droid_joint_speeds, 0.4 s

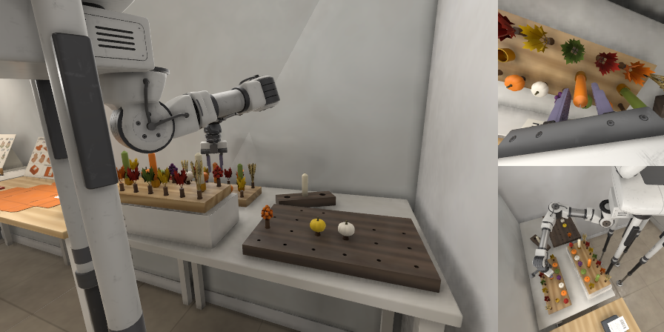R joints 5 101 -101 94 -79 78 32, 652 352 125, -1 0 -100, 81 -59 -1, 39. Torso joints 675. Base. Camera 49 -531 382, 65 72 -23, 73 -68 -5

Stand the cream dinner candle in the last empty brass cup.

[0.01, 0.04, 0.04, 0.00, 0.04, 0.04, -0.01, 0.64, 0.000, 0.000, 0.000, 0.000]
